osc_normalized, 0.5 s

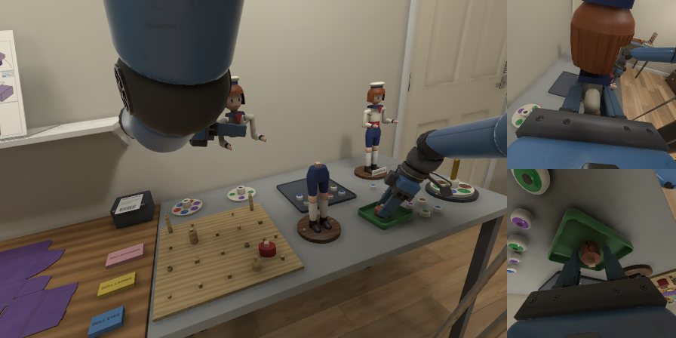R 378 -335 758, 36 24 -90, -55 83 0, 43. L 577 12 1049, -12 -95 -27, -99 13 0, 34. Base. Camera 56 286 1173, 80 -47 -37, -54 -83 -11

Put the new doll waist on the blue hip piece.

[-0.016, 0.210, 0.271, 0.005, 0.121, 0.076, 0.09, 0.000, 0.000, 0.000, 0.000, 0.000, 0.000, 0.49, 0.000, 0.000, 0.000]
